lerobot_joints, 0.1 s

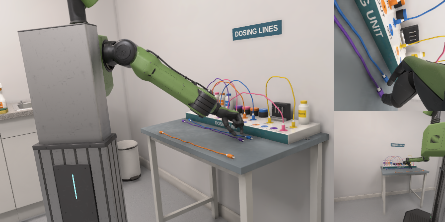R joints -10 53 98 -100 49, 302 -586 837, -56 -35 -75, 51 -86 3, 11, tips 15 28 124, 15 65 125, 6 43 74, -10 40 66. Torso joints 696. Base. Camera -989 -486 1220, 97 17 -19, 15 -98 -9
{"j1.pos": -9.6, "j2.pos": 53.0, "j3.pos": 97.9, "j4.pos": -100.1, "j5.pos": 49.4, "grip.pos": 12, "thumb_x.pos": 15.3, "thumb_y.pos": 27.9, "thumb_z.pos": 124.3, "index_x.pos": 15.3, "index_y.pos": 65.5, "index_z.pos": 125.2, "middle_x.pos": 6.2, "middle_y.pos": 43.4, "middle_z.pos": 74.1, "ring_x.pos": -9.9, "ring_y.pos": 40.2, "ring_z.pos": 66.0, "t1.pos": 696.2, "forward.pos": 0.0, "left.pos": 0.0, "turn_left.pos": 0.0}

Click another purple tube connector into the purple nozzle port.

{"j1.pos": -10.2, "j2.pos": 52.9, "j3.pos": 97.4, "j4.pos": -99.1, "j5.pos": 49.8, "grip.pos": 11, "thumb_x.pos": 15.2, "thumb_y.pos": 28.1, "thumb_z.pos": 123.9, "index_x.pos": 15.1, "index_y.pos": 65.8, "index_z.pos": 125.2, "middle_x.pos": 6.1, "middle_y.pos": 43.3, "middle_z.pos": 74.1, "ring_x.pos": -9.9, "ring_y.pos": 40.2, "ring_z.pos": 65.6, "t1.pos": 696.2, "forward.pos": 0.0, "left.pos": 0.0, "turn_left.pos": 0.0}
